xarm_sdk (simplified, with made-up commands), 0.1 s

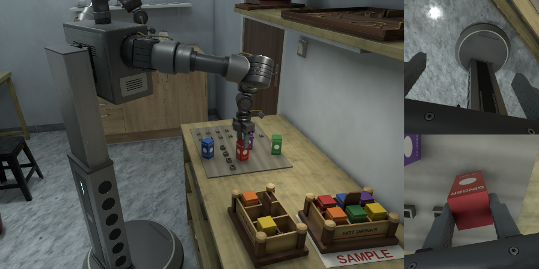R 443 -395 99, 0 0 -100, -28 -96 0, 42. L 339 190 416, 0 0 -100, 0 -100 0, 110. Base. Camera -519 -1152 770, 61 65 -46, 72 -69 -2
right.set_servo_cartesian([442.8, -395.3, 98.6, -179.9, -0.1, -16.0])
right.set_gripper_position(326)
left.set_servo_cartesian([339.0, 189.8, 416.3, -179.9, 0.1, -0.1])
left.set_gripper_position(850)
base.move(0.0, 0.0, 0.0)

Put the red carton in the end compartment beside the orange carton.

right.set_servo_cartesian([429.4, -411.3, 121.2, -179.9, -0.1, -16.8])
right.set_gripper_position(250)
left.set_servo_cartesian([338.4, 189.9, 416.5, -180.0, 0.0, -0.1])
